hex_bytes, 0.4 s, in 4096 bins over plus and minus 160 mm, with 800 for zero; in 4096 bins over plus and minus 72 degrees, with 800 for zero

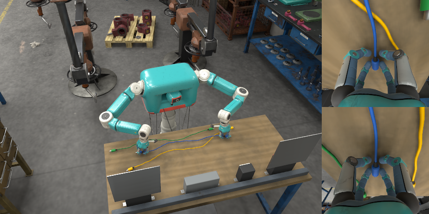R -163 1449 1082, -16 99 -3, -55 -11 -83, 29, tips 0 -21 123, 20 0 123, 0 21 124, -20 0 124. L 448 1449 1216, 17 99 -3, -59 13 80, 29, tips 0 21 122, 21 0 123, 0 -21 123, -21 0 123. Base. Camera 2374, -1 69 73, 100 2 0

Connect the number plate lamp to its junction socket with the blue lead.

80680180A7B37BA7FDD198008427FC7BD8008028008287FE7D280080680A80780C8517B4801CD28007DE80A7C980080C8007D68047D4800804800800800
